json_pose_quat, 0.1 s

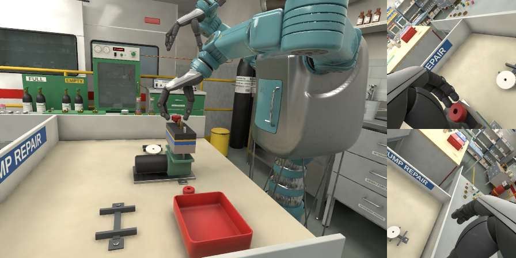R 465 -33 369, 0 0 -100, 100 0 0, 96, tips 15 -12 123, 21 106 124, 4 106 125. L 496 173 159, 0 0 -100, -100 2 0, 36, tips 15 -21 124, 24 -72 125, 6 -72 125. Base. Camera 535 834 284, -13 -96 -24, -99 12 6
{"right": {"position": [0.465, -0.033, 0.369], "rotation": [0.001, -0.707, -0.707, 0.000], "gripper": 0.096, "thumb": [0.015, -0.012, 0.123], "index": [0.021, 0.106, 0.124], "middle": [0.004, 0.106, 0.125]}, "left": {"position": [0.496, 0.173, 0.159], "rotation": [0.002, -0.700, 0.714, 0.000], "gripper": 0.036, "thumb": [0.015, -0.021, 0.124], "index": [0.024, -0.072, 0.125], "middle": [0.006, -0.072, 0.125]}, "base": [0.000, 0.000, 0.000]}

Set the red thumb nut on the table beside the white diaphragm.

{"right": {"position": [0.464, -0.033, 0.369]}, "left": {"position": [0.497, 0.174, 0.159], "rotation": [0.001, -0.701, 0.713, 0.000], "gripper": 0.031, "thumb": [0.015, -0.025, 0.124], "index": [0.024, -0.069, 0.125], "middle": [0.006, -0.069, 0.125]}}
